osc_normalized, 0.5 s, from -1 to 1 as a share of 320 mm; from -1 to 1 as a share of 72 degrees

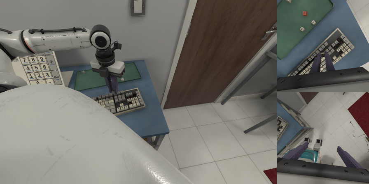R 314 -200 1265, 0 0 -100, 0 -100 0, 128. L 325 389 929, -1 1 -100, 40 -92 -1, 17. Base. Head 41 49. Camera 129 51 1336, 50 44 -75, 66 -75 0

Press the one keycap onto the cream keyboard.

[0.000, 0.000, 0.000, 0.000, 0.000, 0.000, -1.00, 0.056, -0.240, -0.030, -0.002, 0.001, 0.416, 0.86, 0.000, 0.000, 0.000, 0.000, 0.000]
